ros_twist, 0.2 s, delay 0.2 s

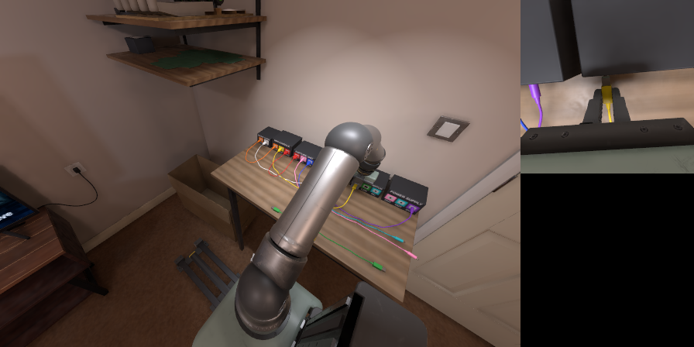R -37 -649 46, 0 -19 -98, -100 2 0, 14. Base. Camera -17 85 683, 44 -56 -70, -79 -61 0

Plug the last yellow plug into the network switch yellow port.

twist: {linear: {x: 0.001, y: -0.027, z: 0.000}, angular: {x: 0.00, y: 0.00, z: 0.00}}
gripper: {position: 0.000}
cmd_vel: {linear: {x: 0.000, y: 0.000}, angular: {z: 0.00}}
